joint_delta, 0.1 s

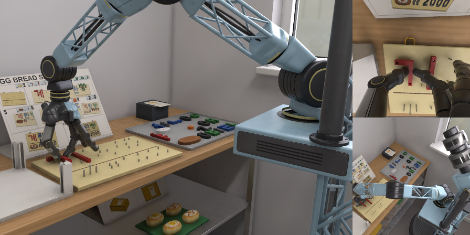R joints -51 54 -35 88 37 50 101, 723 359 46, 1 0 -100, -15 -99 0, 8, tips 0 -18 176, 30 108 169, 0 13 178, -30 109 169. Torso joints 530. Camera -266 1140 490, 55 -80 -25, -82 -58 3

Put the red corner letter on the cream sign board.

R501504502499502496499492t500504499i500500500m500495498r500506495
